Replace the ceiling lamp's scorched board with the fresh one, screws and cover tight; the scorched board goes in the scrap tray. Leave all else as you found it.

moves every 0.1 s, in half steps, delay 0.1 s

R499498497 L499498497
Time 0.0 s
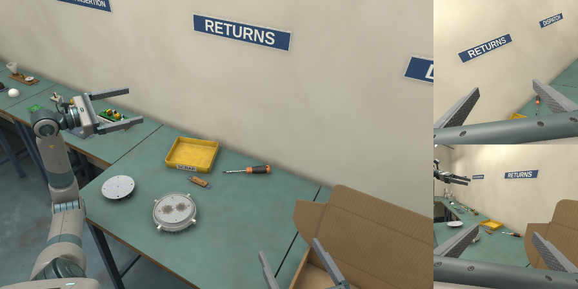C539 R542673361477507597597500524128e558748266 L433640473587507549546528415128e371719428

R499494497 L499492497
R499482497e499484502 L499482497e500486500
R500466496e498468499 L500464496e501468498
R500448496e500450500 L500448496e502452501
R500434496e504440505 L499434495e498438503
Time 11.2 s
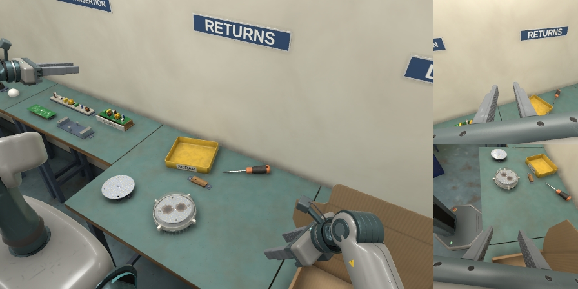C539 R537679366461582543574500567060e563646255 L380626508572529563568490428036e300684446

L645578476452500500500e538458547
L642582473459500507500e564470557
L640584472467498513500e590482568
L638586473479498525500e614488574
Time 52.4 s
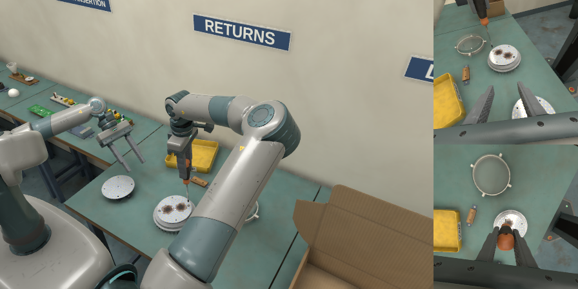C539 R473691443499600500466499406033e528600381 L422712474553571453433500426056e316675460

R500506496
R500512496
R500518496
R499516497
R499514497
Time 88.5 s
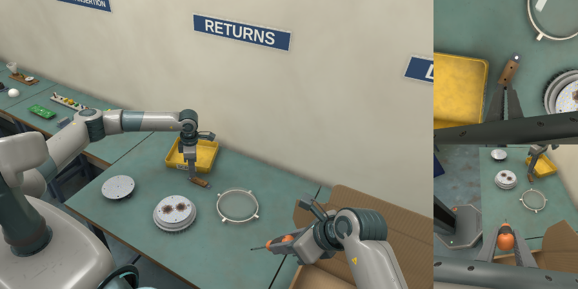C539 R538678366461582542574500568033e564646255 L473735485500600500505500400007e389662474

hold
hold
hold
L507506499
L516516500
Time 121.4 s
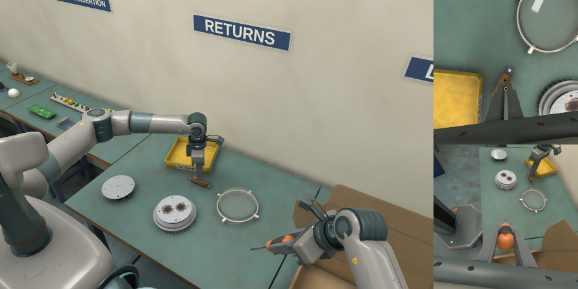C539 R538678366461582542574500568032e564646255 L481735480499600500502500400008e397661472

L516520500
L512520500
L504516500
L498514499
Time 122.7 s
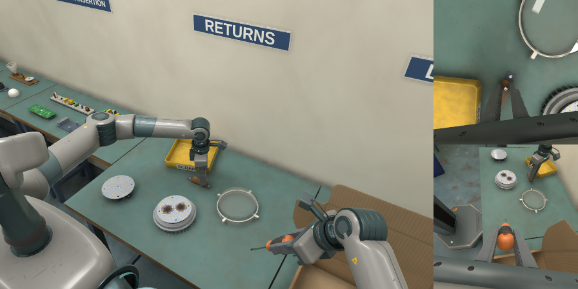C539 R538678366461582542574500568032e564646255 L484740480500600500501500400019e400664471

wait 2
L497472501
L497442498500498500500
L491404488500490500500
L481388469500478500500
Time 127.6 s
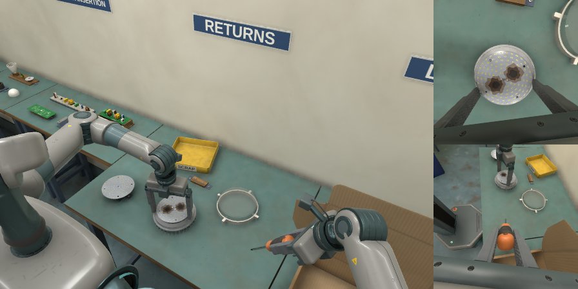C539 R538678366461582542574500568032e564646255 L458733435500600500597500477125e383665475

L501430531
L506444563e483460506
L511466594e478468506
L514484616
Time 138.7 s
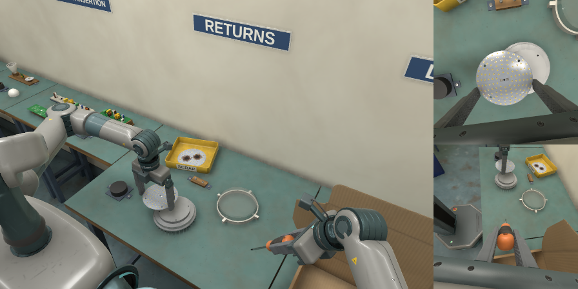C539 R538678366461582542574500568032e564646255 L447725441499600500585501447126e370659477

L539544476
L512540491
L501528498
L498518499
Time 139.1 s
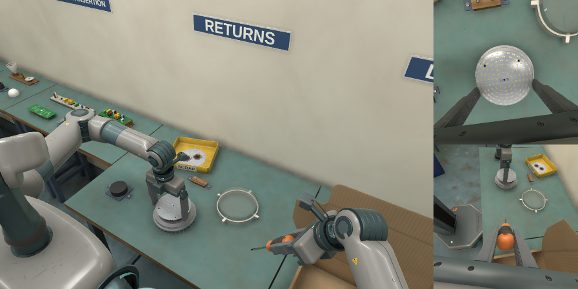C539 R538678366461582542574500568032e564646255 L456731436499600500585501447126e381664475

L498512499
L498508499
hold
hold
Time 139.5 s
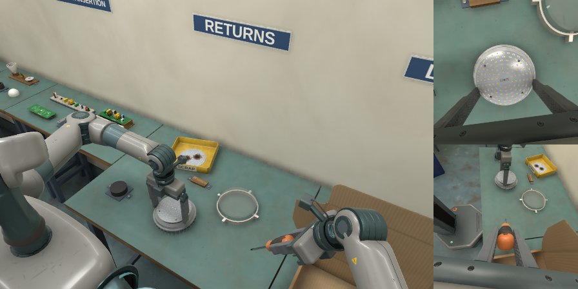C539 R538678366461582542574500568032e564646255 L456734436500600500585500447126e381665475

hold
L498500499500500500510
hold
hold
hold
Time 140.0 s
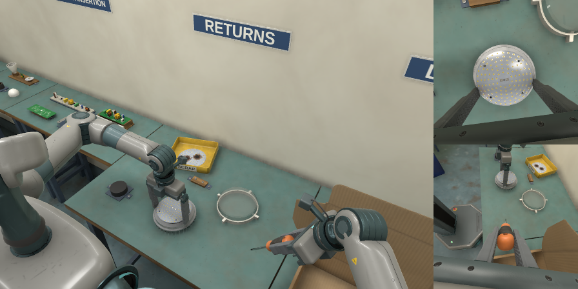C539 R538678366461582542574500568032e564646255 L457734436500600500585500447128e381666475

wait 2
L494484494
L492466491
L493440496500504500500
L500424512500510500500e498446508
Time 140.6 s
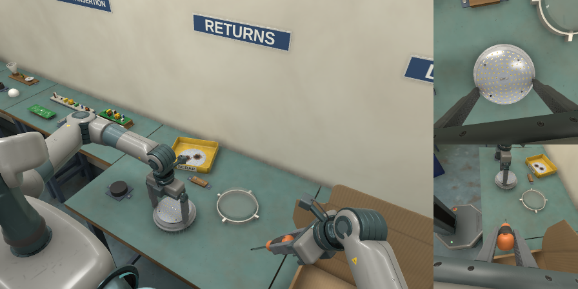C539 R538678366461582542574500568032e564646255 L456733435500600500585500447128e381665475

L515436550500528500500
L530462589500548500460
L540486615500562500460
L545498627500568500460
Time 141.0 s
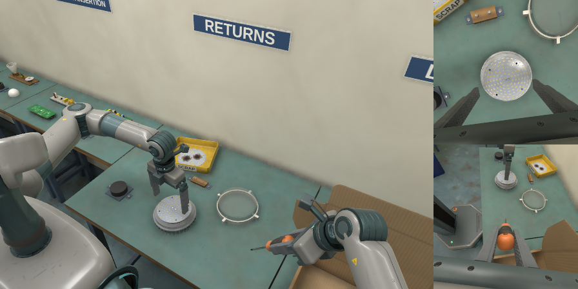C539 R538678365461582542574500568032e564646255 L458723441500600500577500436126e381657476

L544504629501570498460
L544504629501570498460
L544504629501570498463
L545508627501570498500
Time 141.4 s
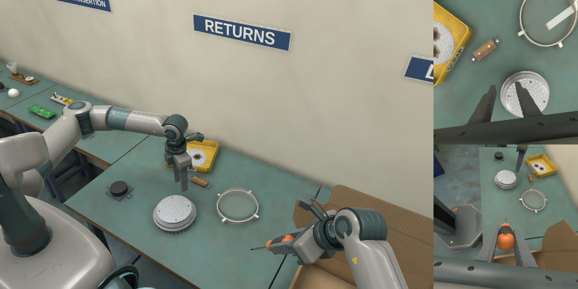C539 R538678366461582542574500568032e564646255 L466723462499600499546500411046e382656476

L540524612501562498500
L531542591503550499500
L520552558503532499500
L508554530
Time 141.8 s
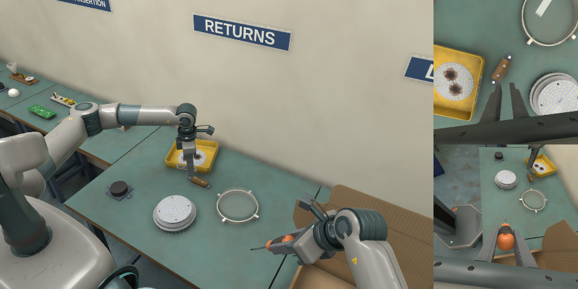C539 R538678366461582542574500568032e564646255 L473726481499600499512499401019e389657475

L503538511
L498520503
L497506501501502498500
hold
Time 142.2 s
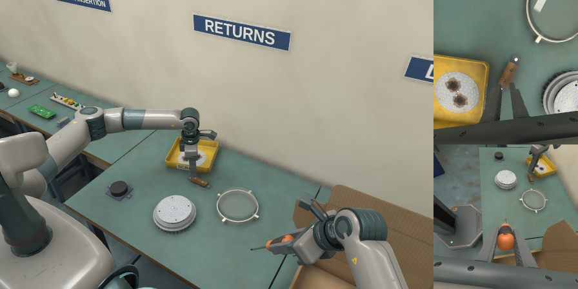C539 R538678366461582542574500568032e564646255 L475733485499600500505500400019e391660474

hold
hold
L505514499
L512530500
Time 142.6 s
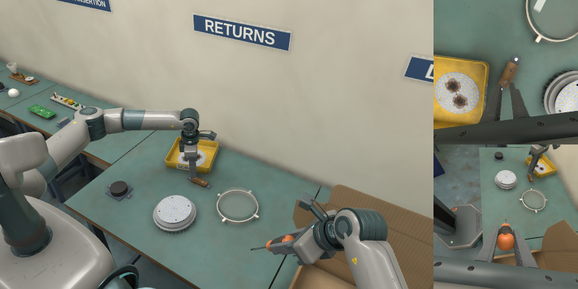C539 R538678366461582542574500568032e564646255 L475733485500600500504500400019e390661474

L512538500
L507534499
L503522499
hold
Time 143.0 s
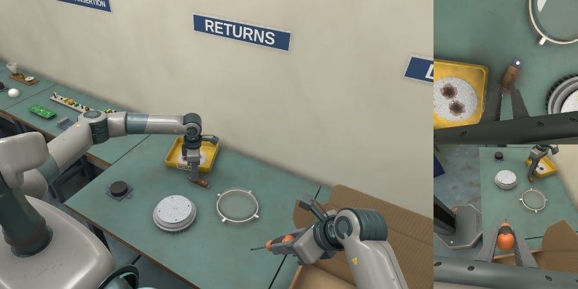C539 R538678366461582542574500568032e564646255 L477739485500600500504500400019e392663473

hold
hold
L498498499500500500481
hold
hold
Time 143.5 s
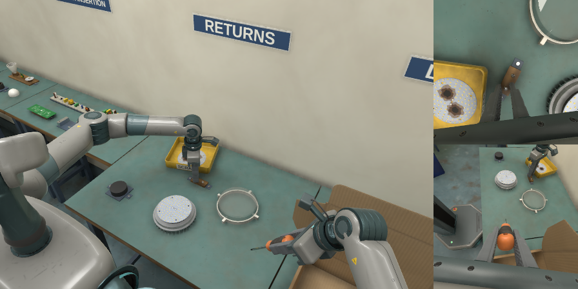C539 R538678366461582542574500568032e564646255 L477740485500600500504500400019e393664473

hold
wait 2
L497472501
L495444497501496498500
L488414484501480498500
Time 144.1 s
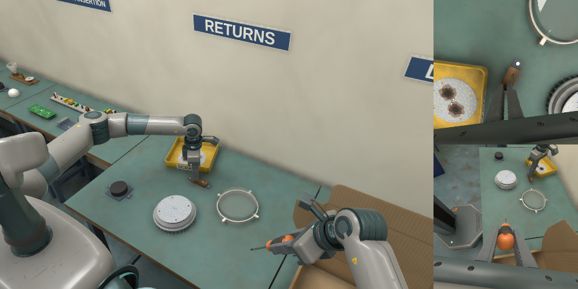C539 R538678366461582542574500568032e564646255 L477739486500600500504500400007e393664473

L478406467500458500500
L463426447500432500500e466460511
L452458431499410502500
L445484418497396501500
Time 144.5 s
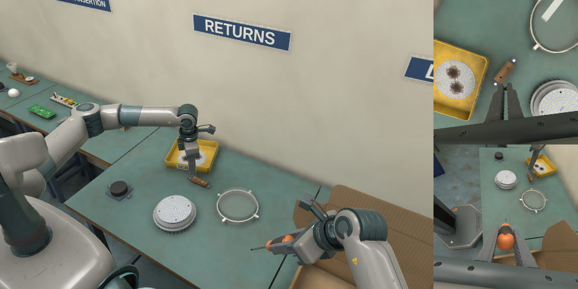C539 R538678366461582542574500568032e564646255 L473725480501600501530501405007e389657475

L443496414497388501500
L442498412497386501500
L441498409497384501500
L441498409497384501500
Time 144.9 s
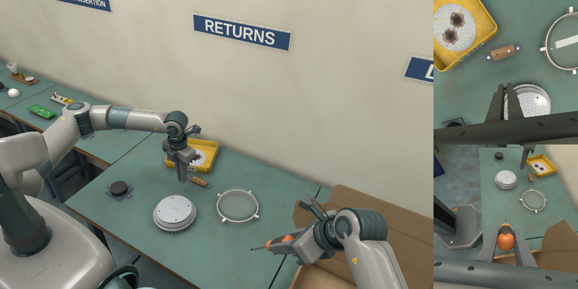C539 R538678366461582542574500568032e564646255 L465724466500600501580500441007e381657476

L441498409497384501500
L440498411499384502500
L440498411499384502500
L442500412499384502500e481510501
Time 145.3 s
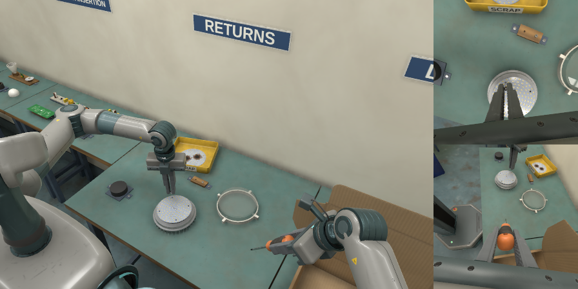C539 R538678366461582542574500568032e564646255 L455724451500600500600500503007e374659476

L448504422498398499500
L460514441498420499500
L473516462497448501500
L486512480499472502500
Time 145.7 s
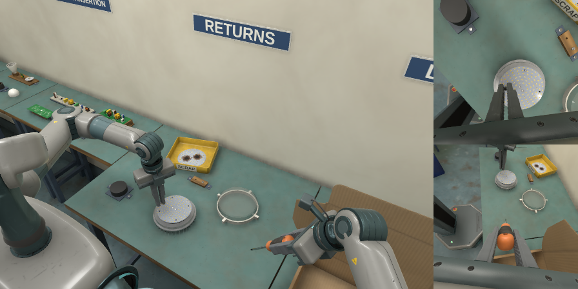C539 R538678365461582542574500568032e564646255 L447725439501600500584499555007e371661476

hold
hold
hold
hold
L496510500
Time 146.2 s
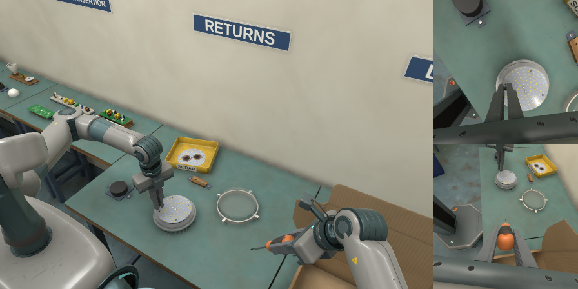C539 R538678366461582542574500568032e564646255 L446726437500600500579500561007e371663476

L496522500
L496526500
L496522500
L497518501
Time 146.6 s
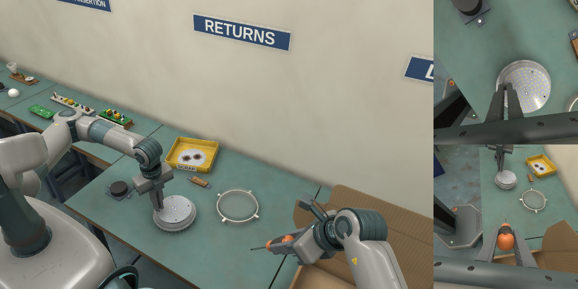C539 R538678366461582542574500568032e564646255 L446729437500600500579500561007e371664476

L497516501
L498510499
hold
hold
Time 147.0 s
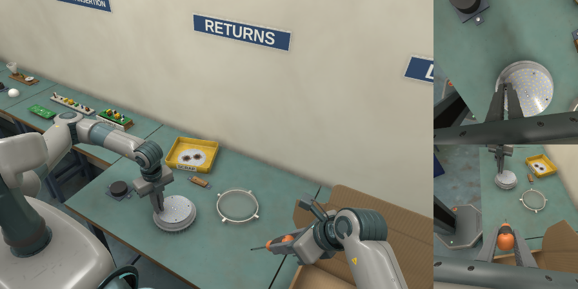C539 R538678366461582542574500568032e564646255 L446732437500600500579500561007e370666476

L498502499500526500500
L498502499500556500500
L498502499500594500500e501486503
L498502499500622500500
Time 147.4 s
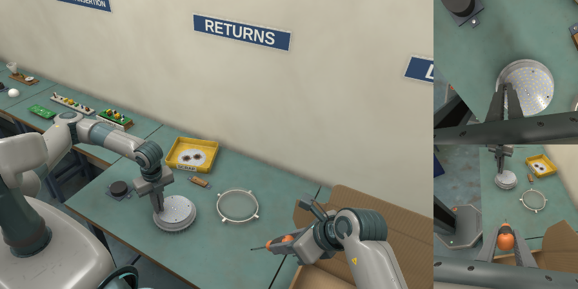C539 R538678366461582542574500568032e564646255 L446732438500600500586500552007e371666476

L498502499498640499500
L498502499500646500500
L498502499500648500500e501484503
L498502499500650500500
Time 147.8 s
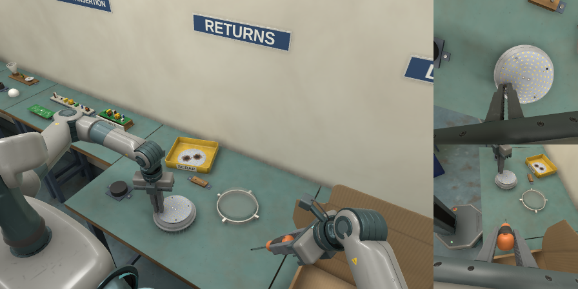C539 R538678366461582542574500568032e564646255 L446732438500600500598500481007e371663476

L498502499500650500500
L498502499500650500500e503482502
L497502498500650500500
L497502498500652500500
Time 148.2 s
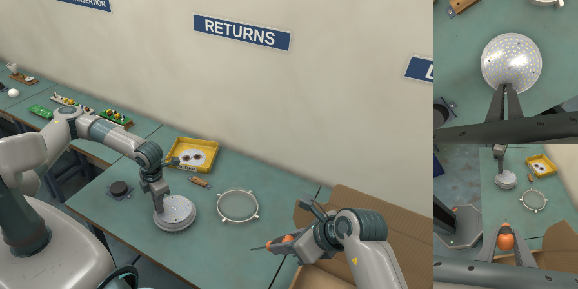C539 R538678365461582542574500568032e564646255 L447732437500600500551500414007e371660476

L497502498500652500500
L497502498500650500500e503480502
L497502498500650500500
L497502498500650500500
